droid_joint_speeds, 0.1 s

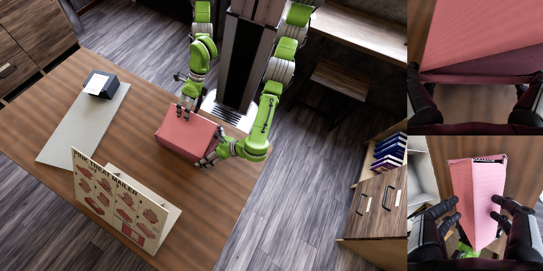R joints -28 -15 54 86 31 -126 -112, 512 -30 152, 45 -1 -89, -89 1 -45, 59, tips 18 -38 146, 18 38 146, -18 38 146, -18 -37 146. L joints 8 8 54 23 79 -113 26, 563 98 39, -1 -68 -74, -100 2 0, 126, tips 18 98 129, 18 -101 130, -18 -84 140, -18 87 138. Torso joints 696. Base. Camera 913 230 880, -42 -19 -89, -47 88 3

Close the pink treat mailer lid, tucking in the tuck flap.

[0.06, 0.09, -0.11, -0.09, -0.07, 0.17, -0.12, 0.52, 0.000, 0.000, 0.000, 0.000, 0.000, 0.000, 0.000, 0.000, 0.000, 0.000, 0.000, 0.000, 0.00, 0.00, 0.00, 0.00, 0.00, 0.00, 0.00, 0.00, 0.000, 0.000, 0.000, 0.000, -0.016, -0.007, 0.000, 0.000, 0.000, 0.000, 0.000, 0.000, 0.000, 0.000, 0.000, 0.00]
